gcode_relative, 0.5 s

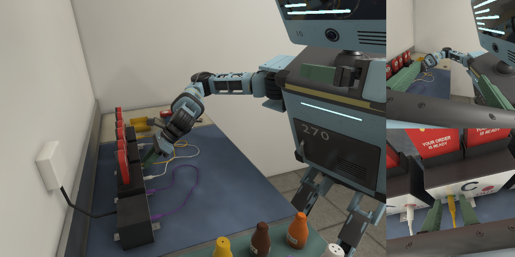R 584 -403 47, 68 -23 -69, -31 -95 1, 33. L 407 109 437, -30 -95 -7, -95 30 -4, 110. Base. Camera 821 298 527, -49 -75 -44, -83 56 -5

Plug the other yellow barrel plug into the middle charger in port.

T1 G91 G1 X-56.8 Y19.2 Z62.4 A0.4 B0.2 C0.0 S89.6
